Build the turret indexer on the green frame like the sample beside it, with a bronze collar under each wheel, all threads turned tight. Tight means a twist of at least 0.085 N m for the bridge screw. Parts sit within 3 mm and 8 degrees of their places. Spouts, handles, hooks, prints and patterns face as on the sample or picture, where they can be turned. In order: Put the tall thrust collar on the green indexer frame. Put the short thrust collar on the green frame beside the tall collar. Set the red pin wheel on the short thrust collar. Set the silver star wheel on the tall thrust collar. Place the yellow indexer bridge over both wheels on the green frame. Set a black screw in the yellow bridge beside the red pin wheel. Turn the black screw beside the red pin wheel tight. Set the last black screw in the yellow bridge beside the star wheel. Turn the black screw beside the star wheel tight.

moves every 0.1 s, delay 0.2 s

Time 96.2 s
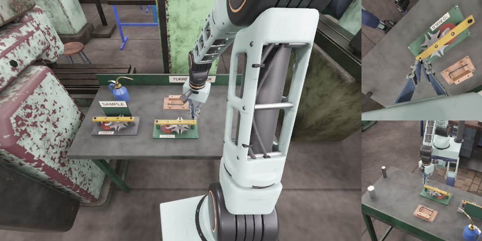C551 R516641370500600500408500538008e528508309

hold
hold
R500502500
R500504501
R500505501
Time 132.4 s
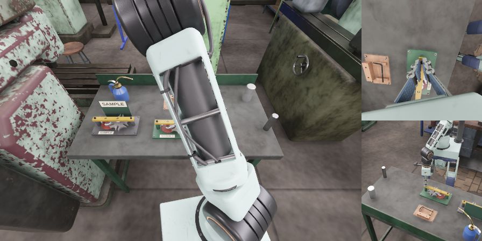C551 R516646370500600501527501404008e494516309

R500500500500529500500
R500500500500529500500e486508500
R500500500500528501500
R500500500500528500500
R500500500500528500500
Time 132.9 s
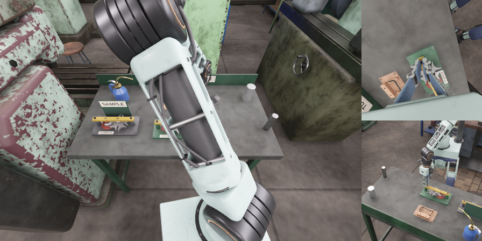C551 R517646370500600501468501405008e488520308

R500500500500529500500
R500500500500529500500
R500500500500529500500
R500500500500528500500e487510501
R500500500500528500500
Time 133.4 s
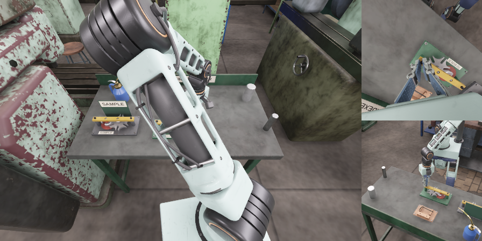C551 R516646370501600500427501432008e482524308

R500500500500528500500
R500500500500529501500
R500500500500529501500
R500500500499529500500
R500500500499526500500e489512501
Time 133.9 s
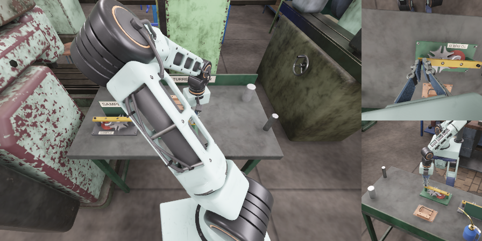C551 R516646370501600500402501479008e476529308

R500500500500516500500
R500500500500506500500
hold
hold
R500500500500492500510
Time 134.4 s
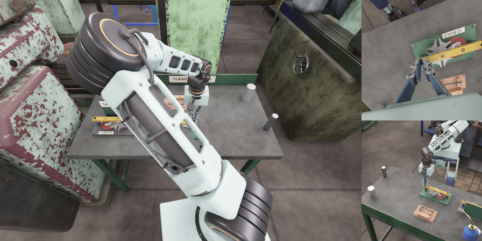C551 R516646370501600500400501504008e473532308

R500500500500482500509
R500500500500468500500
R500500500500455500500
R500500500500449500500
R501500500500448500500e519486501
